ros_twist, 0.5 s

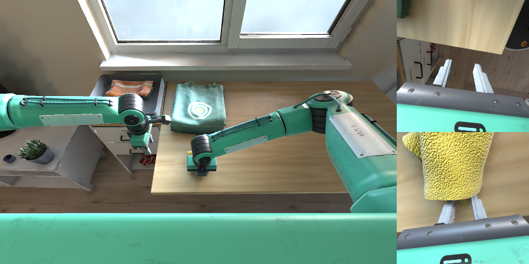R 404 -12 769, 0 0 -100, 1 -100 0, 30. L 462 193 895, 1 0 -100, -100 0 -1, 43. Base. Head 0 54. Camera 128 1 1459, 58 0 -81, 0 -100 0

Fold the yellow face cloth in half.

right_twist: {linear: {x: 0.001, y: 0.000, z: -0.007}, angular: {x: 0.00, y: 0.00, z: 0.00}}
right_gripper: {position: 0.020}
left_twist: {linear: {x: 0.000, y: 0.000, z: 0.000}, angular: {x: 0.00, y: 0.00, z: 0.00}}
left_gripper: {position: 0.043}
cmd_vel: {linear: {x: 0.000, y: 0.000}, angular: {z: 0.000}}
head: {pan: 0.00, tilt: 0.00}
